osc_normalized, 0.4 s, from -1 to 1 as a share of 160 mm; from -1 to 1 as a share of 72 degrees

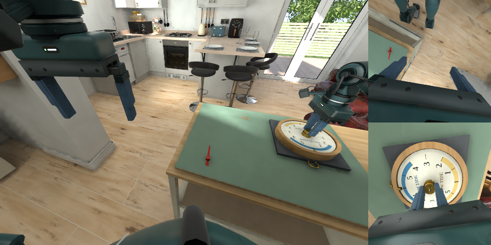R 505 -444 75, 0 0 -100, 99 -16 0, 25. L 307 173 270, 0 0 -100, 0 100 0, 110. Base. Camera 115 5 410, 77 4 -63, 6 -100 0

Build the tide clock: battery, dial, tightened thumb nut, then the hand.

[0.001, 0.001, -0.002, 0.000, 0.000, -0.626, 1.00, 0.000, 0.000, 0.000, 0.000, 0.000, 0.000, -1.00, 0.000, 0.000, 0.000]
